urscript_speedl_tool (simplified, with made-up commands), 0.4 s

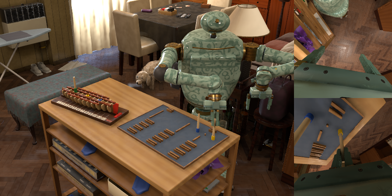R 346 907 1430, -1 88 -48, 100 0 -3, 10. L 632 921 1626, 0 100 0, 100 0 0, 110. Base. Camera 1016, 0 47 88, 100 1 0

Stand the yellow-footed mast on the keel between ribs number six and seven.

right: speedl(in_tool([-0.018, -0.009, -0.039, 0.01, 0.00, 0.02]), a=5)
right: rq_move(254)
left: speedl(in_tool([0.000, 0.000, 0.000, 0.00, 0.00, 0.00]), a=5)
left: rq_move(0)
set_base([0.000, 0.000, 0.000])
